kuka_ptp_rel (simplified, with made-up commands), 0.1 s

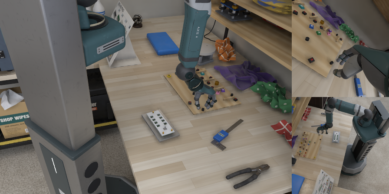R joints 37 78 105 -41 0, 445 -266 50, 0 0 -100, 81 -59 0, 26, tips 15 27 124, 24 68 125, 6 68 125. Torso joints 860. Base. Camera -430 -616 761, 64 49 -59, 62 -79 2

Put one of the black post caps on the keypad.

PTP_REL {A1 0.00, A2 0.01, A3 -0.15, A4 0.23, A5 -0.14}
GRIP(27.8)
